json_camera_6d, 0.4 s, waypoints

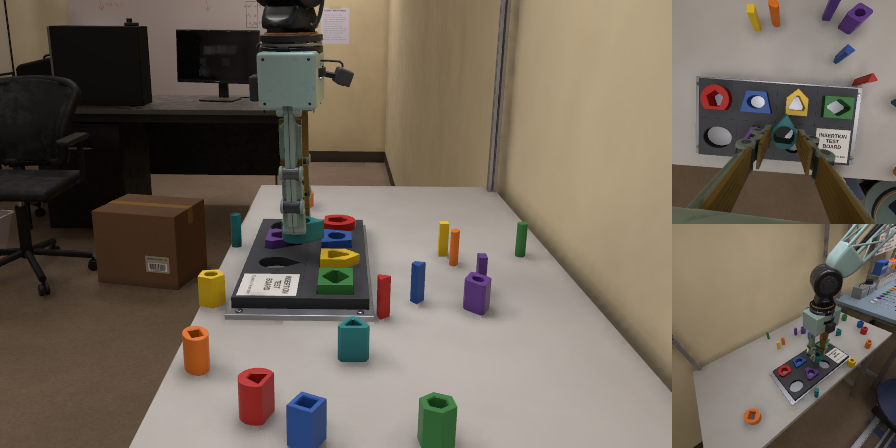R -60 -18 1030, 1 95 31, -8 31 -95, 48. Base. Camera 378, 1 -96 -29
{"arm": {"position": [-0.060, -0.018, 1.030], "rotation": [0.997, 0.013, -0.081, -0.081, 0.306, -0.949], "gripper": 0.048}, "base": [0.000, 0.000, 0.000]}

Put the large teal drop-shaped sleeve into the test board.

{"arm": {"position": [-0.090, 0.004, 1.012], "rotation": [1.000, 0.010, -0.017, -0.019, 0.290, -0.957], "gripper": 0.039}, "base": [0.000, 0.000, 0.000]}
